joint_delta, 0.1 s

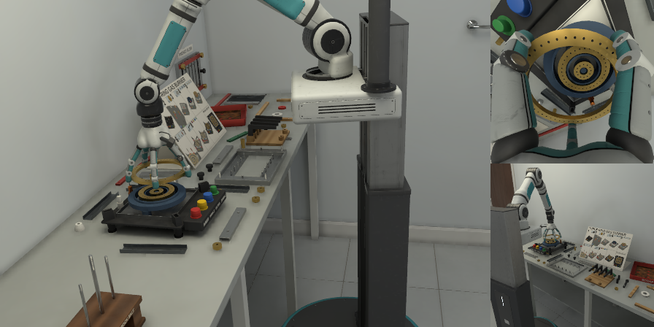R joints -13 43 104 0 32 25, 570 122 135, 0 0 -100, 98 -20 0, 158, tips 0 -92 145, 87 -28 145, 54 74 145, -53 74 145, -87 -29 145. Torso joints 869. Base. Camera 146 1563 735, 11 -92 -37, -99 -8 -8

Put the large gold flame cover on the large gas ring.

R482533463506501513493t501514505i478505506m490484506r509486505l520505506 B500500500
